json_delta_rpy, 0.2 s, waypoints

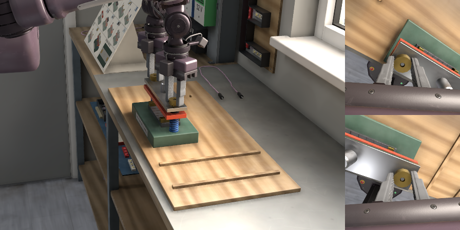R 481 -43 139, 0 0 -100, 46 -89 0, 29. L 481 147 139, 0 0 -100, 46 -89 0, 29. Base. Camera 60 -1318 698, 28 87 -41, 95 -30 3

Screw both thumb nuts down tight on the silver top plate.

{"right": {"position": {"x": -0.8, "y": -0.7, "z": 0.8}, "rotation": {"roll": 0.0, "pitch": 0.0, "yaw": -27.1}, "grip": 0.00}, "left": {"position": {"x": -0.8, "y": 1.1, "z": 0.6}, "rotation": {"roll": 0.0, "pitch": 0.0, "yaw": -27.1}, "grip": 0.00}, "base": {"forward": -0.6, "left": 0.2, "turn_left": 0.0}}
